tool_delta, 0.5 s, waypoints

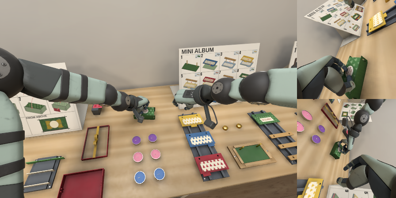R 133 389 333, 13 94 32, -89 -3 45, 15, tips 12 21 105, 13 59 106, 5 37 62, -8 34 55. L -25 489 388, 6 100 8, -56 10 -82, 7, tips 14 -26 90, 15 -53 92, 6 -37 62, -8 -34 56. Base. Head 0 46. Camera 525, 0 72 69, 100 0 0

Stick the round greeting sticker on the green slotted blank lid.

R500500500500500500501t500499500i500501500m500500500r500500499 L500501503486500500501t500500500i499499501m500500499r500500500 B500500500
